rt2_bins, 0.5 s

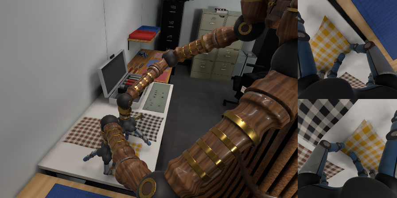R 616 -47 849, 0 1 -100, 1 100 1, 31, tips 0 -25 179, 146 0 158, 0 25 179, -146 0 157. L 619 149 852, 0 1 -100, 1 100 1, 30, tips 0 25 179, 146 0 158, 0 -25 179, -146 0 158. Base. Camera 363 699 1640, 14 -84 -53, -98 -20 6

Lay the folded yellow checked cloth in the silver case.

0 119 148 157 128 128 128 215 128 128 128 128 128 128 128 128 128 128 128 128 120 164 171 128 128 128 216 128 128 128 128 128 128 128 128 128 128 128 128 128 128 128
